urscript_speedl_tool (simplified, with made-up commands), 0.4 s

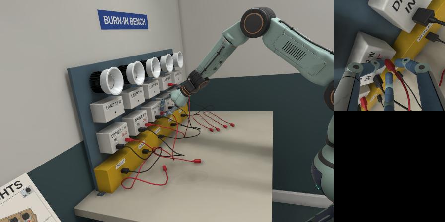R -52 335 1197, -72 63 30, 58 78 -24, 26, tips 0 -19 145, 18 11 146, -20 11 146. Base. Camera 1298, -3 27 96, 99 13 0

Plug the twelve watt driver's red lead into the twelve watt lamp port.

speedl(in_tool([-0.008, 0.031, -0.102, -0.04, 0.04, 0.08]), a=5)
rq_move(205)
set_thumb([0.000, 0.000, 0.000])
set_index([0.000, -0.001, 0.002])
set_middle([0.004, -0.003, 0.000])
set_base([0.000, 0.000, 0.000])
